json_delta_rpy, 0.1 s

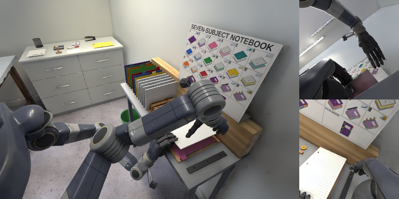R 612 -82 180, -9 20 -97, 99 -4 -10, 96, tips 15 -12 123, 21 106 124, 4 106 125, -13 107 122, -28 104 102. L 568 3 57, 96 -8 26, 26 -1 -97, 0, tips 16 -42 124, 21 -55 125, 6 -54 125, -12 -53 121, -26 -54 109. Base. Camera 277 -320 594, 37 71 -60, 88 -47 -1

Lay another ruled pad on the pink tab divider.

{"left": {"position": {"x": 0.2, "y": 0.7, "z": -1.0}}}
